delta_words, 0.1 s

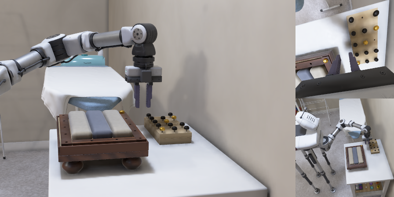R -10 272 1224, 0 100 0, 97 0 24, 26. Base. Camera 384, 0 20 98, 100 -2 0

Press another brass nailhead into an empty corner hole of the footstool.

R right 43 down 19 away 16 tipaway 0
